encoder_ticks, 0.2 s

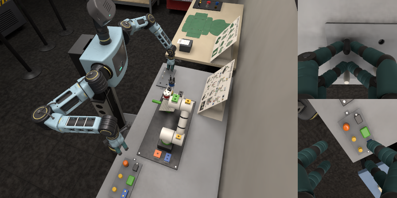R joints 98 131 -94 137 -92 95 -134, 220 -459 1075, 0 0 -100, 76 -64 0, 58, tips 18 -37 131, 19 37 131, -19 37 131, -19 -37 131. L joints 64 69 -113 80 -93 41 -85, 377 461 779, 0 0 -100, -16 -99 0, 7, tips 19 11 130, 19 -12 131, -19 -6 130, -19 6 130. Torso joints 804. Base. Camera 486 -736 1896, -17 58 -80, 98 21 -6
3160,3538,983,3602,1005,3128,521,58,18,-37,131,19,37,131,-19,37,131,-19,-37,131,2777,2835,757,2961,995,2519,1080,7,19,11,130,19,-12,131,-19,-6,130,-19,6,130,804,0,0,2048

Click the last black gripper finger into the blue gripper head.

3160,3539,983,3602,1005,3128,521,58,18,-38,131,19,37,131,-19,38,131,-19,-38,131,2800,2866,762,3001,978,2545,1091,0,19,3,127,19,1,125,-19,5,125,-19,-5,124,804,0,0,2048
